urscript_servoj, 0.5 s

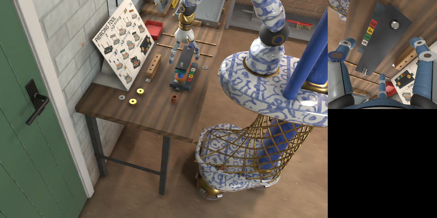R joints -20 29 -29 126 27 31 -32, 422 -36 901, 0 0 -100, 100 3 0, 134, tips 0 -73 147, 66 38 147, -65 38 147. Torso joints 573. Base. Camera 231 1048 1745, 15 -64 -75, -96 -29 5
servoj([-0.3404, 0.5067, -0.5106, 2.1974, 0.4779, 0.5487, -0.5604])
rq_move(15)
set_thumb([0.000, -0.073, 0.147])
set_index([0.066, 0.038, 0.147])
set_middle([-0.065, 0.038, 0.147])
set_torso([0.573])
set_base([0.000, 0.000, 0.0000])

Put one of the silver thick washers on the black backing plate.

servoj([-0.3944, 0.3439, -0.6154, 2.2255, 0.3299, 0.6583, -0.5102])
rq_move(80)
set_thumb([0.000, -0.061, 0.147])
set_index([0.047, 0.027, 0.147])
set_middle([-0.045, 0.026, 0.146])
set_base([0.000, 0.000, -0.0001])
